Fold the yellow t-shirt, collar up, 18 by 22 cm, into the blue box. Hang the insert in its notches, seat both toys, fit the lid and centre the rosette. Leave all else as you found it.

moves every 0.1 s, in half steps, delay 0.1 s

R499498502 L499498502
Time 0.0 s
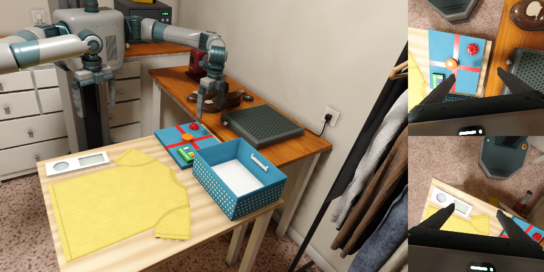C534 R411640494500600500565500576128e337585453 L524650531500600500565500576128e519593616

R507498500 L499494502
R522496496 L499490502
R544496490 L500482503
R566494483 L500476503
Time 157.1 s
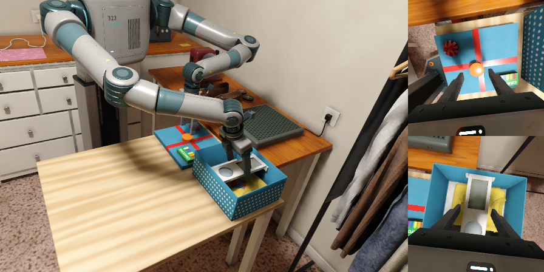C534 R553660451529594518553500415093e448587445 L502666515500600499553500415075e559584575

R496464499 L499502502501500498500
R493460500 L499504502
R492458497 L500504500
R491458496 L497504500
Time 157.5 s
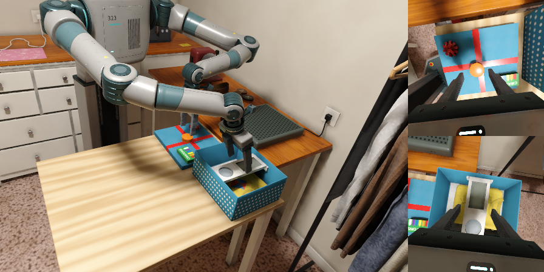C534 R552655451529594518553500415093e447584443 L502666515500600500553500415075e559585575

R488462496 L498504499
R483468496 L497506500502500501500
R476474495499500502500 L500506500
R461478499498500503500 L497506500
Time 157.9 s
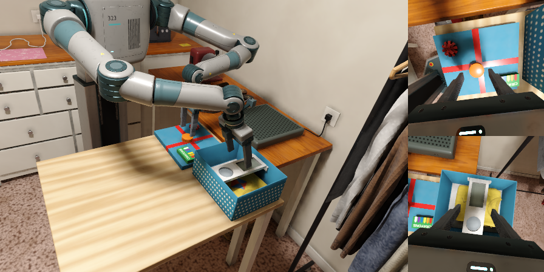C534 R550649450529594518553500415093e445580441 L502667515500600500553500415075e559585575

R442482503497500505500 L500506500
R423484509498500506500 L497506500
R405486513497500508503 L498506499
R392488517497500508500 L497506500
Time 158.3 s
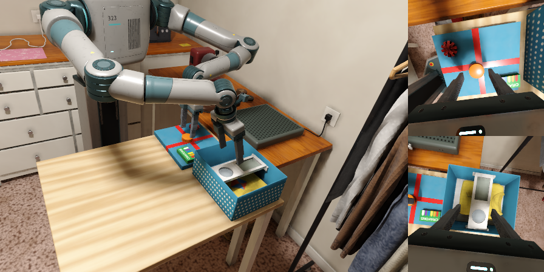C534 R543646451527595516552499415093e439578435 L502669515500600501553501415075e559586575

R384490521497498508500 L500506500500500500497
R382492521498498506500 L499508502
R382494524500498507500 L500508500
R385496524499500509500 L499508502
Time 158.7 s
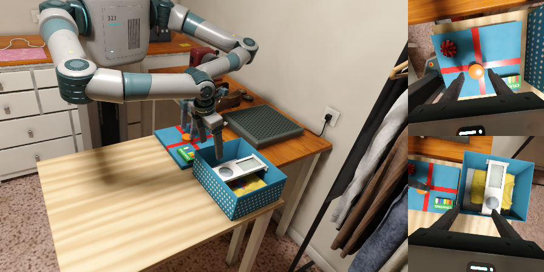C534 R522644454524596513553499415096e425577426 L502670515500600501553501415072e559587575

R388498523497500510500 L499506502
R391500523496500509500 L499506502
R389502524496500509503e440486477 L500506500
R387506525496500509500e441488480 L500506500
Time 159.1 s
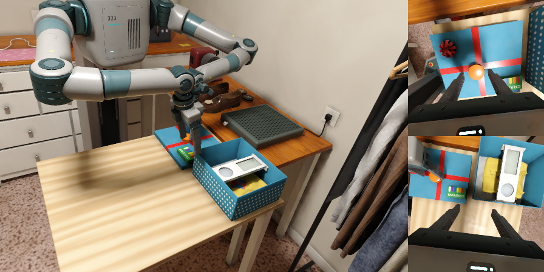C534 R503644457519597511553499415097e412576420 L502672515500600501553501415072e559588575

R385508526495500511500e440494481 L500506500
R385512526496500512500e440502484 L499506502
R389512529496500512500e448502487 L499506502
R394514528496500512500 L500506500e497500493
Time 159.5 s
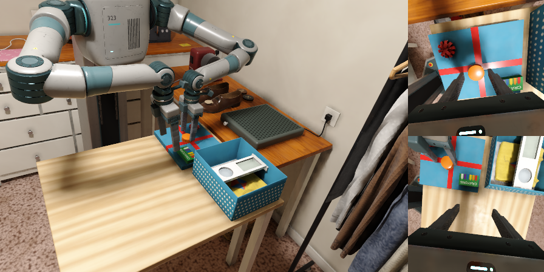C534 R486646461515599508552499415099e401574416 L502673514500600501553501415072e558589575

R400514530495498511500 L500506500
R409516528495498511500 L500506500
R417518530496500509500 L499508502
R427518529496500509500 L499508502
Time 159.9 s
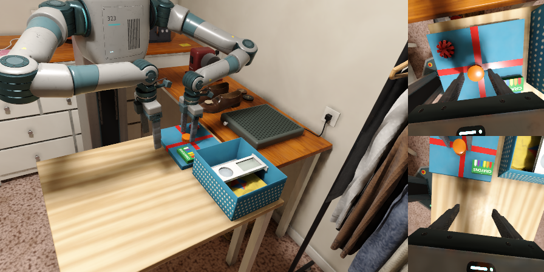C534 R469648465509599505553499415099e392574414 L502674514500600501553501415072e558589575

R436520528497500508500 L500506500
R445520525497500508500 L500504500
R452522522497500508500 L499504502
R460520521 L499504502
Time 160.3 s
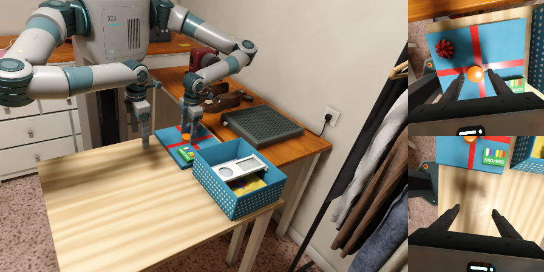C534 R457652469505600503553500415099e389577414 L502676514500600501553501415072e558590575

R467520518497500505500 L500504503
R472518515497500505500
R475516514 L499502502
R482512512498500503500 L499502502
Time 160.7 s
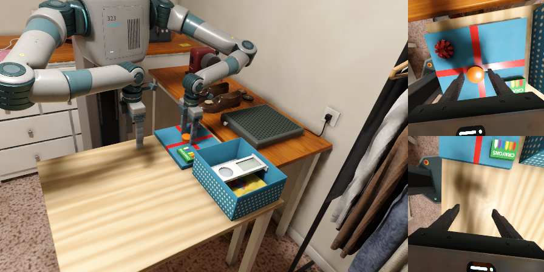C534 R451656472502600501553500415099e388579414 L503676514500600501553501415072e558590575

R485510511
hold
hold
hold
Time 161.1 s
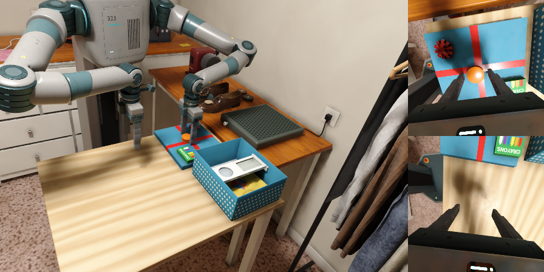C534 R448658474500600500553500415099e389581415 L502677514500600501553501415072e558590575

L499500502498500499488
hold
hold
hold
L499498502500500500492
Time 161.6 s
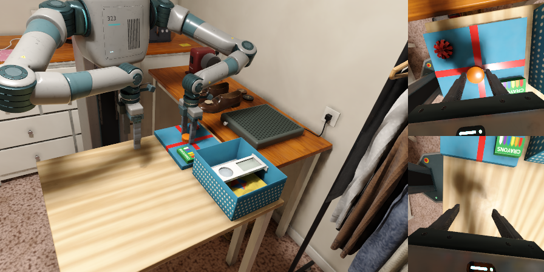C534 R448658474500600500553500415099e389581415 L502677514500600500553500415060e558591575

hold
hold
L499498502500500500490
hold
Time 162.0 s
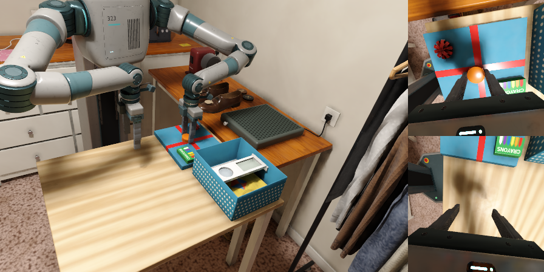C534 R449658474500600500553500415099e389581415 L502677514500600500553500415052e558591575

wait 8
R500500503 L500498503
hold
hold
hold
L499492502
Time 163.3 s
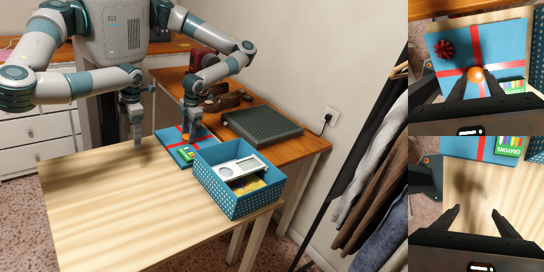C534 R449658474500600500553500415099e389581415 L503677514500600500553500415050e558591575

L499486502
L500478500
L502474501
L503468500
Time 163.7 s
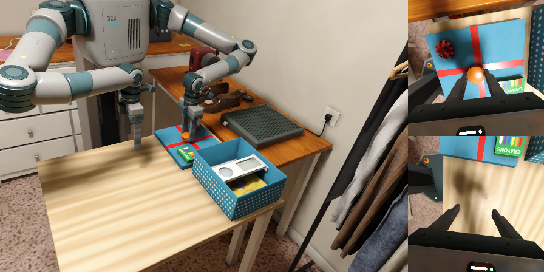C534 R449658474500600500553500415099e389581415 L503675514500600500553500415050e558590575

L502462497
L502458494
L504454491
L508450486
